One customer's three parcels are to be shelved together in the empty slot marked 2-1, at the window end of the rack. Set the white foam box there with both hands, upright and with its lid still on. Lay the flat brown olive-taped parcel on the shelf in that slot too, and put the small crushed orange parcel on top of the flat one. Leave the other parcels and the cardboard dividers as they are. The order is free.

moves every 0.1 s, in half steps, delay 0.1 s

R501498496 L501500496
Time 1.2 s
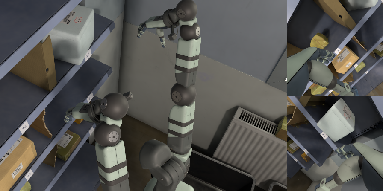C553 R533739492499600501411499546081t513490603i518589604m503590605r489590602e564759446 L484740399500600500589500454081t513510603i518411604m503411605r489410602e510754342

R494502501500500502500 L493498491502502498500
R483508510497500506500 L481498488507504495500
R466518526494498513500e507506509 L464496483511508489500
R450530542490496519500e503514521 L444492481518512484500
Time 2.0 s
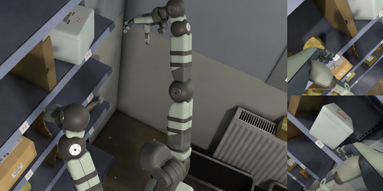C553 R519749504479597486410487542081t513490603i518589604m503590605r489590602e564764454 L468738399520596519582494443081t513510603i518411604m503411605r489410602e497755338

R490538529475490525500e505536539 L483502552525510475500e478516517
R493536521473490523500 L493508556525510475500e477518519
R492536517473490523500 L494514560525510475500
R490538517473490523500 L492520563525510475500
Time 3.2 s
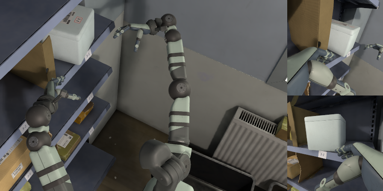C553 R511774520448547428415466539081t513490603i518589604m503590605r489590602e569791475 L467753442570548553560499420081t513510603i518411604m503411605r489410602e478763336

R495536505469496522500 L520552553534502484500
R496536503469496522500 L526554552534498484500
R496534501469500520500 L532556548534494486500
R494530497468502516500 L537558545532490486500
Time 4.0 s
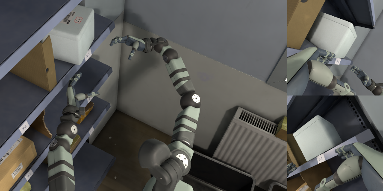C553 R508786521439497421425471559081t513490603i518589604m503590605r489590602e586816479 L481776464567504574572518434081t513510603i518411604m503410605r489410602e473769341

R506466454480520483500 L549512498500470488500
R504466454485520478500 L537502493497476492500
R501472464488518480500 L523498493497484494500
R499480476494512485500 L511498493497490496500
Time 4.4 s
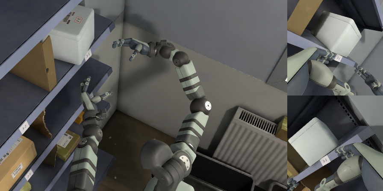C553 R509778512427495431432490573081t513490603i518589604m503590605r489590602e596819476 L491778464551500586585512449081t513510603i518411604m503410605r489410602e481764343

R500490486497506492500
R501494492
hold
R501496496500500500500
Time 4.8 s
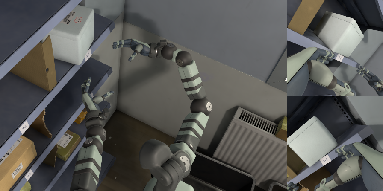C553 R509777510424497435435495576081t513490603i518589604m503590605r489590602e597819475 L491778464548500587587510452081t513510603i518411604m503410605r489410602e484762342

hold
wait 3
R503498492 L501496494
L503496492
hold
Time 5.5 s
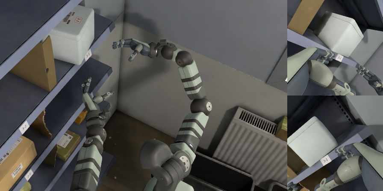C553 R509777510424497435435496576081t513490603i518589604m503590605r489590602e597819475 L491778464549500587587510452081t513510603i518411604m503410605r489410602e484762342

hold
R501498496
hold
Lt515493502i501494498m500497500
Lt540468497i502483491m500486497r499494498
